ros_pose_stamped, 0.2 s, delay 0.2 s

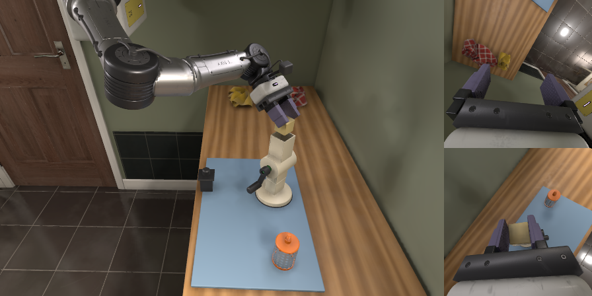R 569 -444 300, 53 -58 -62, -74 -67 0, 35. L 496 2 560, -2 -15 -99, -96 -28 7, 94. Camera 412 -1063 679, -1 79 -61, 100 2 0
right_pose: {position: {x: 0.5688, y: -0.4443, z: 0.2996}, orientation: {x: 0.823, y: -0.365, z: 0.398, w: 0.174}}
right_gripper: {position: 0.0354}
left_pose: {position: {x: 0.4956, y: 0.0015, z: 0.5597}, orientation: {x: 0.798, y: -0.597, z: 0.037, w: 0.069}}
left_gripper: {position: 0.0940}

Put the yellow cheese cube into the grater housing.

right_pose: {position: {x: 0.5706, y: -0.4433, z: 0.2936}, orientation: {x: 0.823, y: -0.363, z: 0.401, w: 0.173}}
right_gripper: {position: 0.0276}
left_pose: {position: {x: 0.4951, y: 0.0014, z: 0.5595}, orientation: {x: 0.798, y: -0.597, z: 0.037, w: 0.069}}
